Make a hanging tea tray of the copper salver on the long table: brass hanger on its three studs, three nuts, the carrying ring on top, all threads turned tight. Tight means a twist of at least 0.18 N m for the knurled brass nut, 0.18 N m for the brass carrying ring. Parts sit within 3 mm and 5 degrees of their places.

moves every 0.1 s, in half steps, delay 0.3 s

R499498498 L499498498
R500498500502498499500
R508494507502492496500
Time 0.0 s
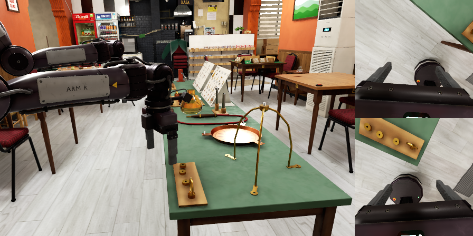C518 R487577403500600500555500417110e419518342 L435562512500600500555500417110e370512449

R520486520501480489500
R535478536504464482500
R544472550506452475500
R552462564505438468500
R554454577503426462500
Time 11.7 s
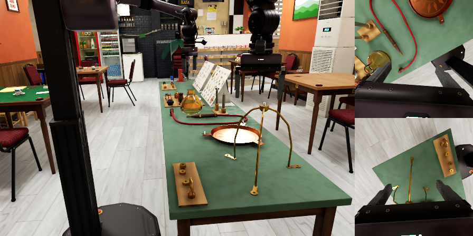C518 R562545434500600500404500527110e495447413 L520543601500600500446500416110e458446631

B533538482
B531535483
B528531485
B524527487
B520524489
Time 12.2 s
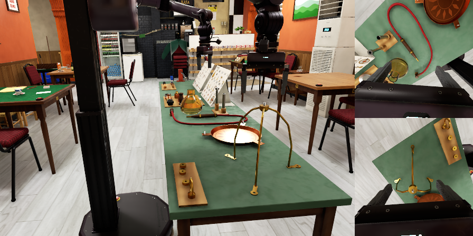C518 R571545449500600500406500535110e503447434 L543543620500600500440500420110e483446654

B517520491
B514516493
B511512494
B507508496
B503504498
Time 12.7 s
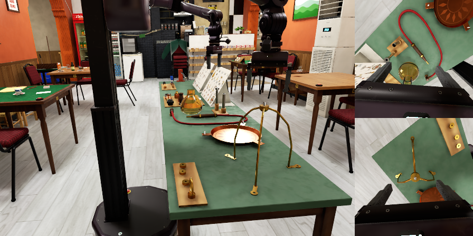C518 R578545458500600500408500539110e509447446 L558543630500600500436500423110e499446667

hold
hold
hold
hold
hold
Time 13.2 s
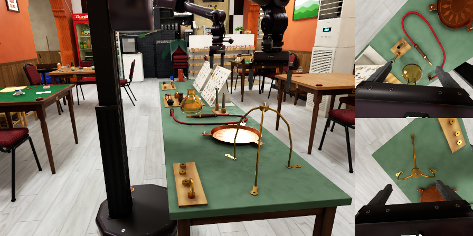C518 R579545461500600500409500540110e510447450 L562543632500600500435500424110e504446671

hold
hold
hold
hold
R489516496500500500460
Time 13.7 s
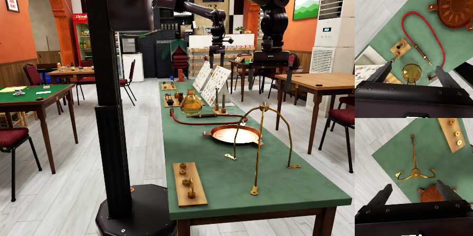C518 R579545460500600500408500540110e511447450 L562543632500600500435500424110e504446670

R485534491500498500460
R483540488500498500460
R483536488
R488520494500500500460
R493504501499500498465
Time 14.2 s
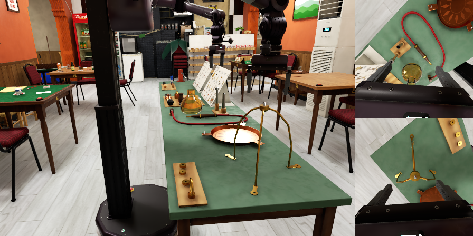C518 R578549459500600500408500540110e510449450 L561543632500600500435500424110e504446671

hold
R497496502500500500500
R498498501
hold
hold
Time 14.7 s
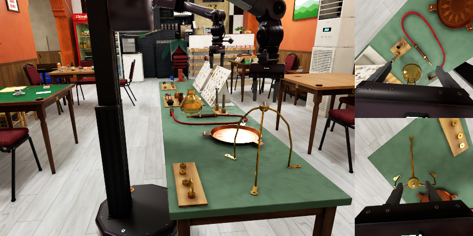C518 R576554458500600500408500540054e509451449 L561543632500600500435500424110e504446670

hold
R496506501
R496518501
R497528502
R497534502
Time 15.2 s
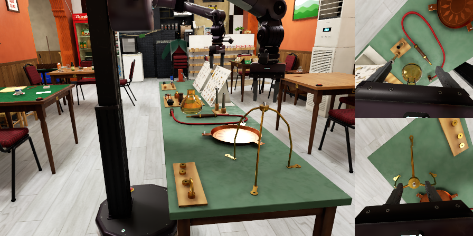C518 R576554458500600500408500540054e509451449 L561543632500600500435500424110e504446670

R496530501
R496522501499500498460
R497508502499500498460
R496500501500500500460
hold
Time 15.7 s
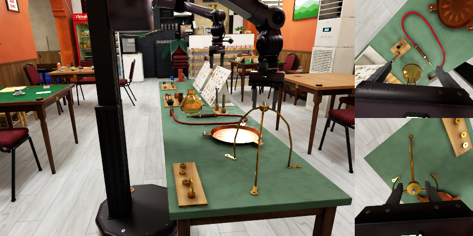C518 R576562458500600500408500540054e511455451 L561543632500600500435500424110e504446670

hold
R498498501500500500460
R497498502500500500468
hold
hold
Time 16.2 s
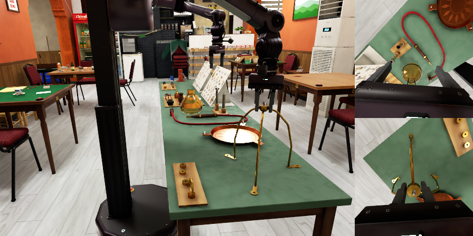C518 R576563457500600500408500540032e511455452 L561543632500600500435500424110e504446670

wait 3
R497482502
R498462504
R500442513
R498432530502496499500
R498444552502482499500
R499462574500470500500
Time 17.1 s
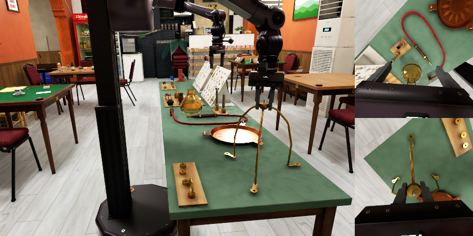C518 R576560458500600500408500540032e510454451 L562543632500600500435500424110e504446670

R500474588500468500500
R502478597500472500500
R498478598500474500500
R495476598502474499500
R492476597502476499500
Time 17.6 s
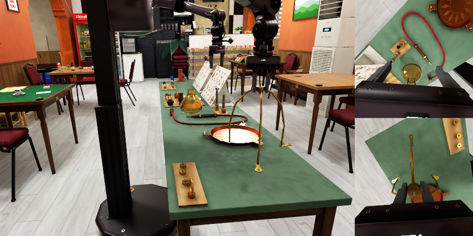C518 R576548473500600500402500521032e511449451 L561543632500600500435500424110e504446671

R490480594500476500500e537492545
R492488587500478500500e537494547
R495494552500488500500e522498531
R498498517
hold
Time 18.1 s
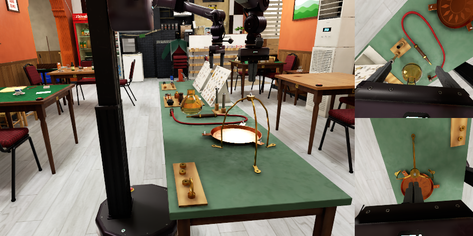C518 R575543500501600500400500497000e519447459 L561543632500600500435500424110e504446671

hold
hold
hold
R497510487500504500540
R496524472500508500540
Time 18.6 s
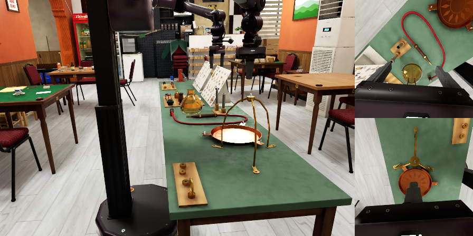C518 R575542507500600500400500492000e522446463 L561543632500600500435500424110e504446671

R496538455500514500540
R494544446500516500540
R495540451500514500540
R496528465500510500535
R497514482500506500500
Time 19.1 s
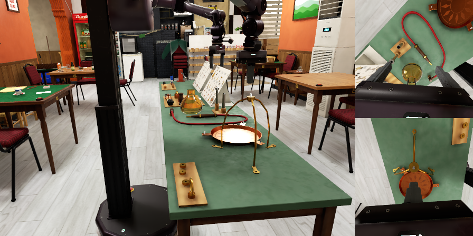C518 R575547502500600500400500498004e520448461 L561543632500600500435500424110e504446671

hold
hold
hold
R498506501
R497518500
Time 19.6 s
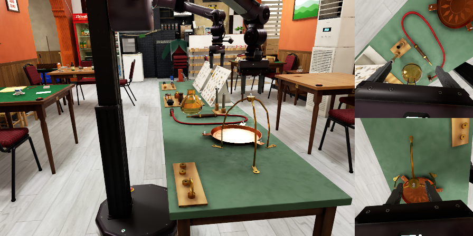C518 R575554493500600500400500506054e518451458 L561543632500600500435500424110e504446671

R497528500
R500532500
R498530501
R497522500502500499460
R497512500500500497460
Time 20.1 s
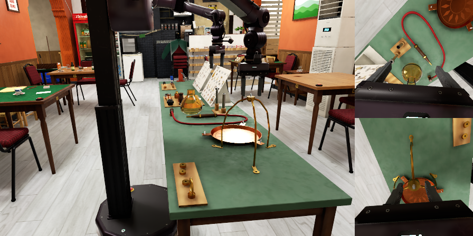C518 R575558493500600500400500506054e519453460 L561543632500600500435500424110e504446671

R497502500499500498460
R497498500500500500500
hold
R497498500500500500461
hold
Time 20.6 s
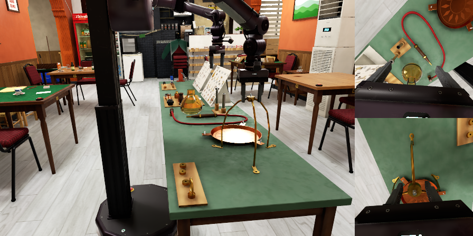C518 R575563493500600500400500506046e519456461 L561543632500600500435500424110e504446671

hold
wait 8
R499482498
R502464499
R504444502
R502434509500498500500
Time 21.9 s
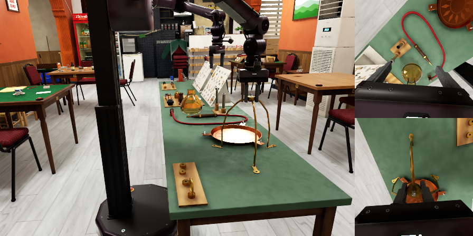C518 R575563493500600500400500506032e519455461 L561543632500600500435500424110e504446671

R501442537502488499500
R497462565502476499500
R494482583500470500500
R494492591500470500500
R494496593500470500500
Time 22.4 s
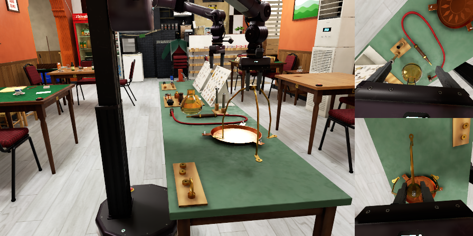C518 R576551496500600500400500502032e519450460 L561543632500600500435500424110e504446671

R493496592500470500500
R492498590502470499500
R490500589502470499500
R493502579500474500500
R494502568500478500500
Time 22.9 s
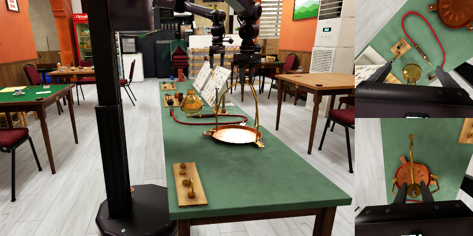C518 R575549521500600500404500473032e527450473 L562543632500600500435500424110e504446671

R495502552502482499500
R495500536502488499500
R495498516500494500500
hold
hold
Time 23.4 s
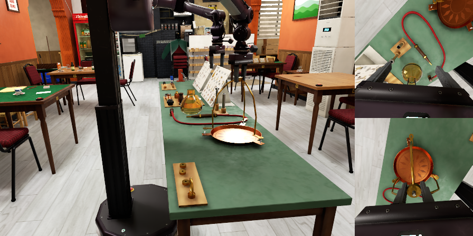C518 R574551543500600500414500450032e533452489 L561543633500600500435500424110e504446671

hold
hold
hold
hold
R498496497
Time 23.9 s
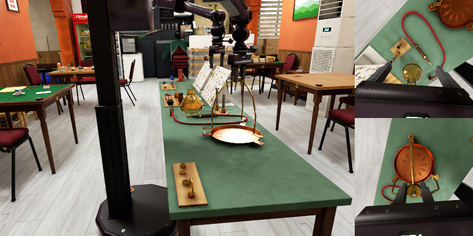C518 R574551544500600500414500448032e533452490 L561543632500600500435500424110e504446671

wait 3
R496496498500498500500
R496500498
R496502498
R498504497
R499506498
R497508500
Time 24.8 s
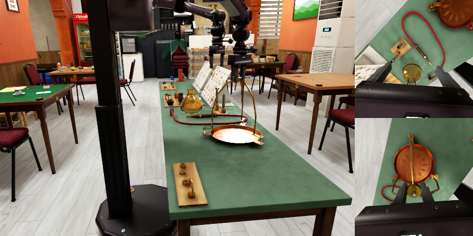C518 R574551544500600500415500448032e533452490 L561543632500600500435500424110e504446671

R494506499
R496506498
R498506497
R498506497
R498506497
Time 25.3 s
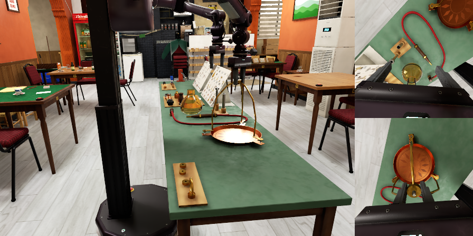C518 R574554544500600500415500448032e533453491 L561543632500600500435500424110e504446671

R496506498
R497506500
R497506500
R496504498
hold
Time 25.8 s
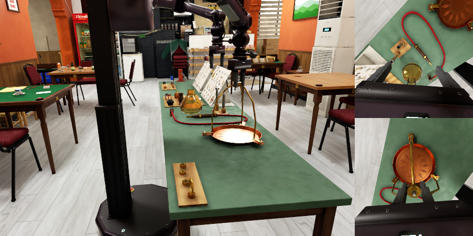C518 R574558544500600500415500448032e533455492 L561543632500600500435500424110e504446671

R496496498
hold
hold
hold
hold
hold
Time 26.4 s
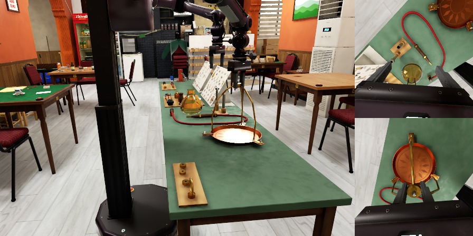C518 R574558544500600500415500448032e533455492 L561543632500600500435500424110e504446671

R498498497500500500516
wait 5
L496498488499502498460
L493500465498506497460
L491502436496510495460
L488502406494516495500
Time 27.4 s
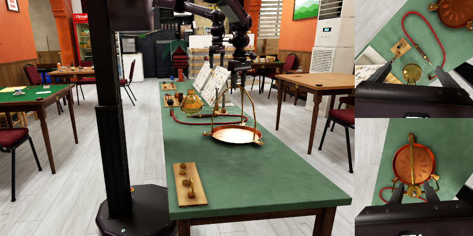C518 R574558544500600500415500448048e533455492 L561543632500600500435500424110e504446671

R498488497 L486504387492520493460
R498464497 L484504381493520491460e534512459
R497452487500506500500 L484504381491520492473e532510457
R495460464500520500500e496474472 L482504379488522491500e534512453
R494478446500538500500e495480464 L484504378488522491500
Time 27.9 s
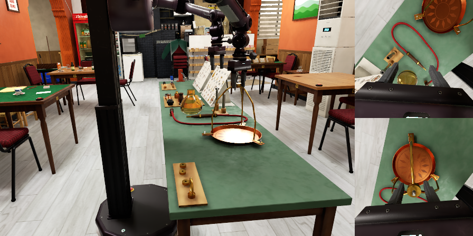C518 R574557544500600500415500448048e533455492 L559544613504600495426499433069e508449666

R495494441500558500500e492500463 L484504378489522493500
R495510438500568500500e485514461 L484504378488522494500
R497518434500570500500 L484504381487522493500
R496520430500572500500 L482504382487522493500
R496518430500572500500 L482504382489522496500
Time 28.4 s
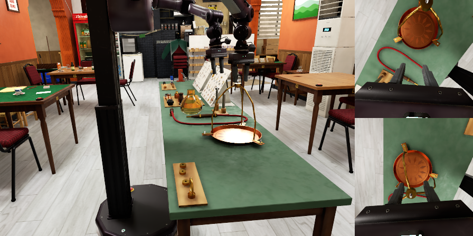C518 R574550532500600500402500481048e530450479 L555546576510598482413500451042e518453649

R500512432500570500494 L482502382489520496500
R502510438500570500500 L480504386489520496500
R502506448500570500500 L484504401489518496500e510512431
R502500460500570500500 L488502426490514497500e505508448
R500498467497570500500 L491498456493508498500e501508469
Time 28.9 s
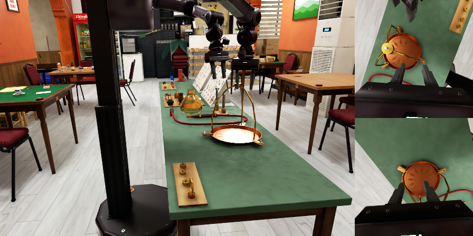C518 R574555515500600500409500542048e524454469 L551547545509595471405500468042e523458633

R502498470497570500500 L495496484e501502484
R504496469500570500500
R504494466500572500500 L498498504
R504494466499572498500
R504494466499570498500
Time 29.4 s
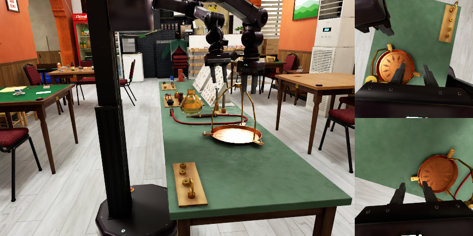C518 R575556502500600500456500590042e520458463 L548548527508593464402500479042e524460621

R504494469500570500500
R505492471500570500500
R504492469500570500500e498498497
R504494469500570500500
R504494469499572498500
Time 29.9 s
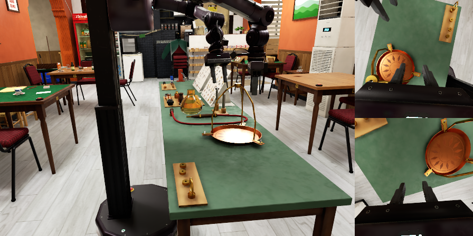C518 R577555493500600500524500597042e517460459 L548548527508593464402500479042e524460621

R499494470500572500500
R500494467500570500500
R498494461498570501500
R497494454500570500500
R495494448499570498500
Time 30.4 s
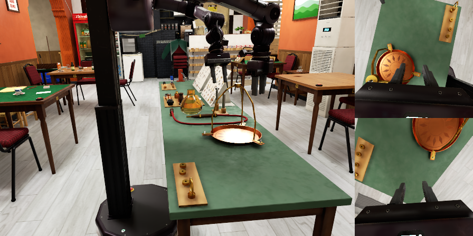C518 R579553483500600500581500559042e514460456 L548548527508593464402500479042e524460621

R491496446500570500500
R489496443500572500500
R487498447500570500500
R486498450500568500500
R487498454500560500500
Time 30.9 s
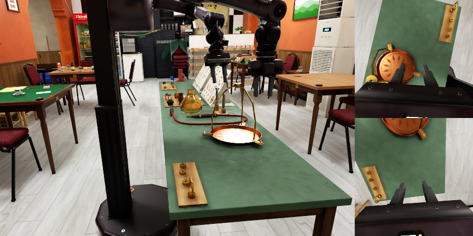C518 R579553470500600500600500495042e510462452 L548548527508593464402500479042e524460621

R490498465498546501500
R494496479497530500500
R495498494499512498500
R496498501500502500500
hold
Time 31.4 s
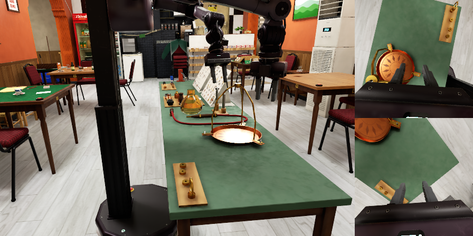C518 R576553456500600500579501439042e506462449 L548548527508593464402500479042e524460621

hold
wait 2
R495496504
hold
R495498504
hold
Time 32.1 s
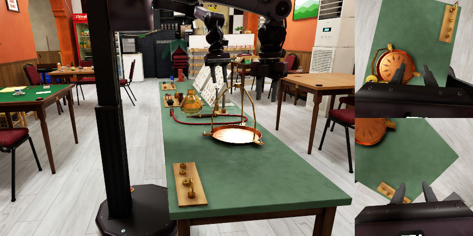C518 R576553455500600500576500435042e505462448 L549548527508593464402500479042e524460621

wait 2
B500500495
B501501485
B502502473
L497498500 B502503463
B502503453
B503503444
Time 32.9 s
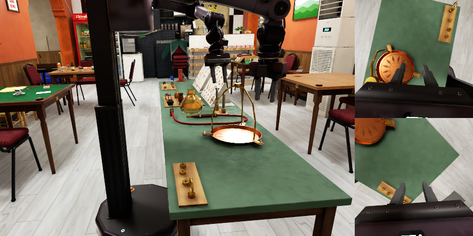C518 R574553453500600500575500433042e503462447 L548548525507593463402500481042e526460620

B503504437
B503505432
B504505428
B505504425
B504504424
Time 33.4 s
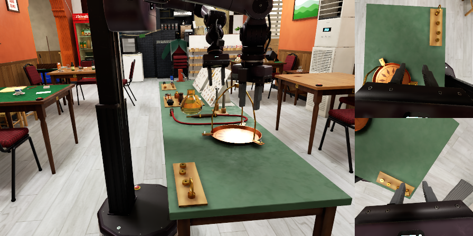C518 R552553430499600500560500420042e481462438 L541548506500593463400500500042e537460603

B504505425
B504505428
B503504433
B503504439
R499496506 B503504447
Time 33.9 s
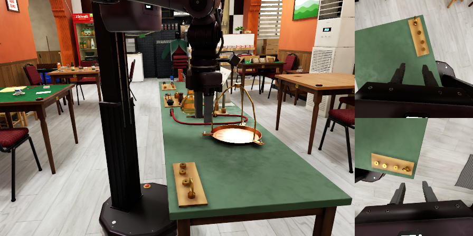C518 R512553405500600500535500406042e447462434 L523548482489593464404500529042e548460576

B502503455
B502502466
B502501477
B501501488
hold
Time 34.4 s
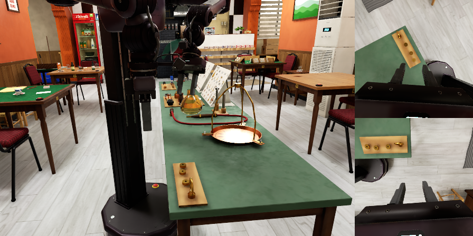C518 R477553395500600500513500401042e420462437 L505548467482593468413500549042e550460553

hold
hold
hold
hold
hold
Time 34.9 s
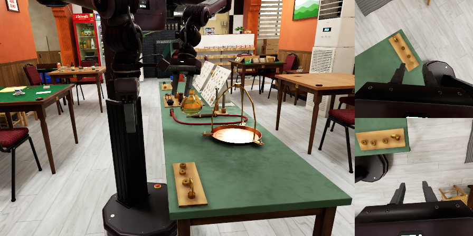C518 R470553394500600500509500400042e415462438 L501548464480593469415500553042e550460548

R501504504e510510500 L500506503e498508497
R501516504e510522500 L501518504e498520497
R499530506e510536500 L501530504e498534497
R498542504e510544500 L500542503e495544496
R500552503e513548500 L500552503e495550496
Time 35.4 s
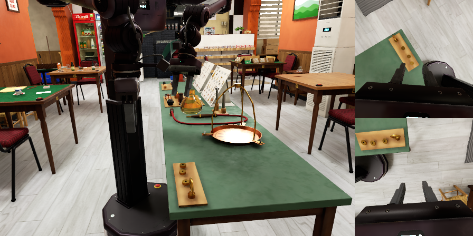C518 R470553394500600500509500400042e415463438 L501549464480593468415500553042e550460548

R500548503e513546500 L500548503e495548496
R498538504e510542500 L498540504e496542495
R498534504e507540499 L498536504e498538497
R498538504e510544500 L498540504e498542497
R500538503e510544500 L501538504e498542497
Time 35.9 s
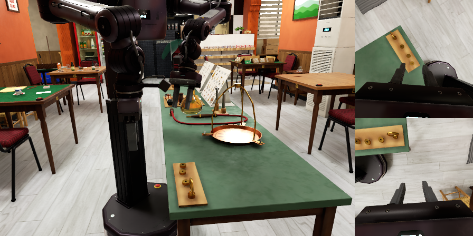C518 R471566394500600500509500400042e416474438 L502561464480593469415500553042e550472548

R501540504e510544500 L500540503e498544497
R501540504e510546500 L500540503e498544497
R498540504e508546501 L500540503e498544497
R498534504e507542499 L500534503e498540497
R500522503e506534498 L500524503e499532496
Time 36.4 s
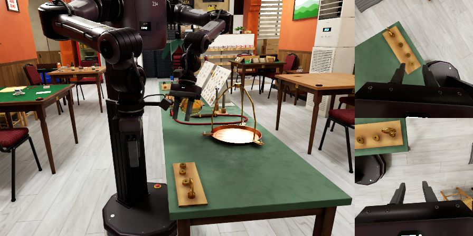C518 R471578394500600500509500400042e416488438 L501574464480593469415500553042e550486548

R500508503e507520499 L500510503
hold
hold
hold
hold
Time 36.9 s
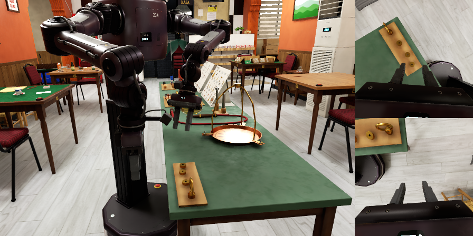C518 R471585394500600500509500400042e415495438 L501581464480593469415500553042e550493548

L502520503
L502544503
L502570503
L502588503
L502594503
